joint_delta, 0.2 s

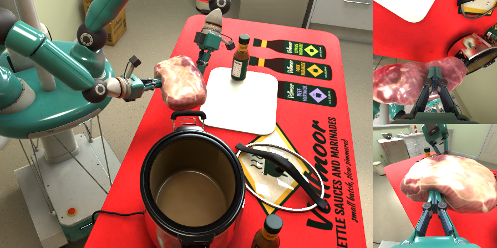R joints -37 50 103 96 43 38, 394 290 214, -9 94 -32, 100 9 -1, 0. L joints 44 13 93 25 70 25, 425 427 224, 34 -52 -78, 91 -4 42, 0. Torso joints 465. Camera 1233 -159 970, -59 40 -70, 53 85 3

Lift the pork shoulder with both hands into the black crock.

R494513489524512478501 L497501518511502495501 T527
